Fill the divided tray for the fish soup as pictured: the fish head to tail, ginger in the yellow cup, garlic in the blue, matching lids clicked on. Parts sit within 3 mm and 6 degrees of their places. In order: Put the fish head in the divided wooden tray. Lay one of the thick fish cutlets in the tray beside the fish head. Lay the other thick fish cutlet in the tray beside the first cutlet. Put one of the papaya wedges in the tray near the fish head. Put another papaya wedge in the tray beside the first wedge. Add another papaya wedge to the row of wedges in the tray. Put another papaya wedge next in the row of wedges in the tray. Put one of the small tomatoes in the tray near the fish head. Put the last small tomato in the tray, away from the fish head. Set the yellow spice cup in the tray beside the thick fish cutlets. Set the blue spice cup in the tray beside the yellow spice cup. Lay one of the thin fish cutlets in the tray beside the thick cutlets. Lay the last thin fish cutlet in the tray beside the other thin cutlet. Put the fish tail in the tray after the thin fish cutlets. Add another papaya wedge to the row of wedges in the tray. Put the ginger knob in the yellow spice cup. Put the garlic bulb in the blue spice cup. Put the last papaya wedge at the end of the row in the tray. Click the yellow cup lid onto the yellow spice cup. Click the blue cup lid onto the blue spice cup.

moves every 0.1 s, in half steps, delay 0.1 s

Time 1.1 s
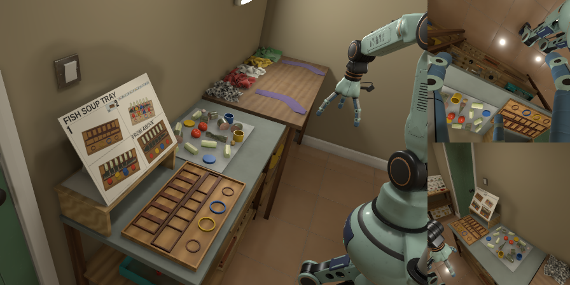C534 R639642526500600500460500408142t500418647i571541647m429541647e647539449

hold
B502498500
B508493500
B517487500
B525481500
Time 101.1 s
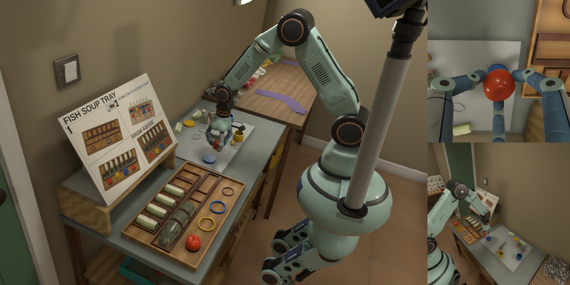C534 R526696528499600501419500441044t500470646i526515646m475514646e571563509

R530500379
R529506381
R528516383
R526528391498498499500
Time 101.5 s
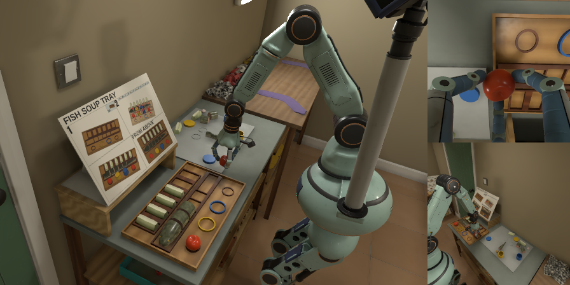C534 R532696505499600501419500441044t500470646i526515646m475514646e573557496

R521546416
R513558448
R506552475
R502536492498500499500
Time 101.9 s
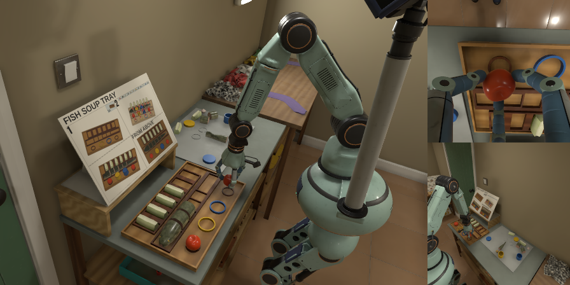C534 R537707486499600501420500440044t500470646i526515646m475514646e567561487

R500518500
hold
R500500500
hold
hold
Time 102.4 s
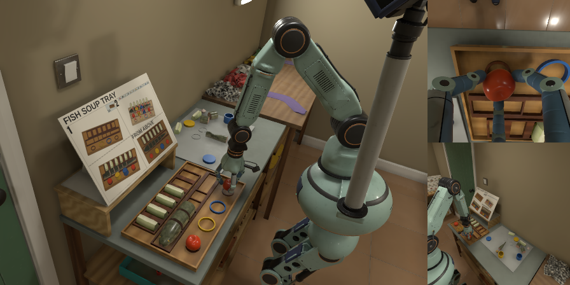C534 R537710485499600501420500440044t500470646i526515646m475514646e563565487

R500504500
R502510501
R500512500i492493497m508494497
R500512500
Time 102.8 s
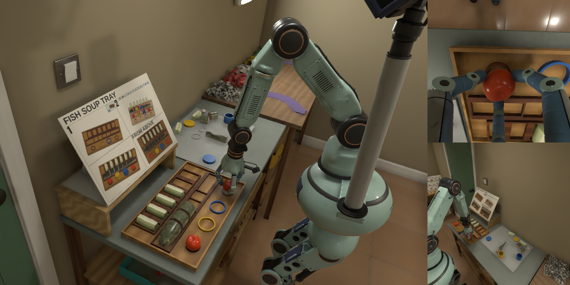C534 R537712486499600500420500440044t500470646i526515646m475514646e562566487

R500510500
R500508500
R500506500
hold
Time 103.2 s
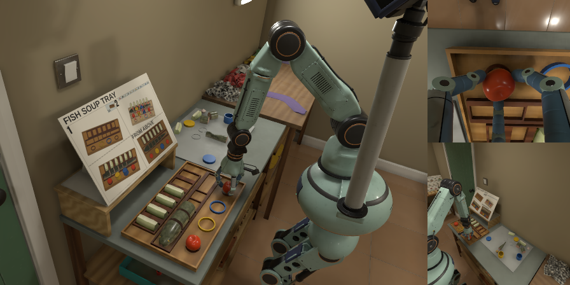C534 R537714486499600500420500440044t500470646i526514646m475514646e560567487

hold
Rt500506498i493495497m506495498
Rt500503499i497498499m503498499
Rt500499500i501500500m499500500
Rt500497500i503501500m498502500
Rt500495500i504502500m496503500
Rt500495500i504503500m495503500
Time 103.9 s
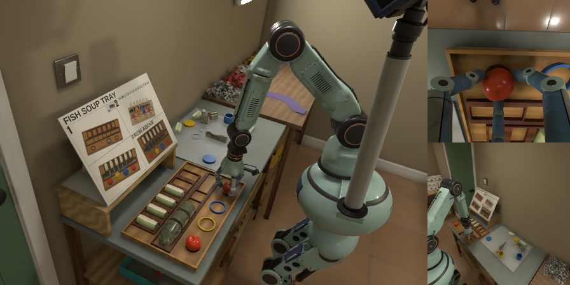C534 R537714486499600501420500440047t500468647i528515646m473515646e560568487

hold
Rt500499500
Rm499501500
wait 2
Rt500509500i492496500m508495500
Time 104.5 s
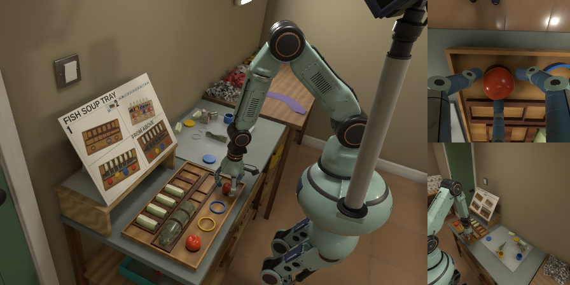C534 R537714486499600501420500440057t500464647i532518646m468518647e560568487

Rt500512500i490495500m510494500
Rt500512500i490494500m510494500
Rt500501499i499500499m501500499
Rt500503497i496498497m505497497
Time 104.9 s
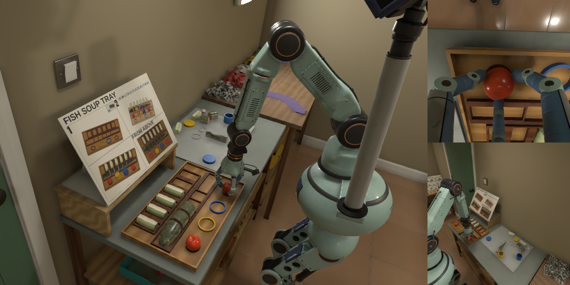C534 R537714486499600501420500440045t500470648i526515647m474515648e560568487

Ri495497497m506496496
Rt500505498
hold
hold
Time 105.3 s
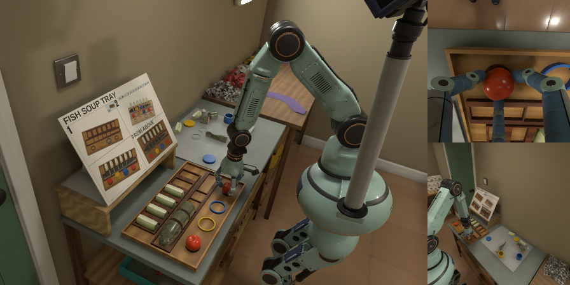C534 R537714486499600501420500440044t500470646i526515646m474515646e560568487

Ri494497498
hold
R498500501
hold
hold
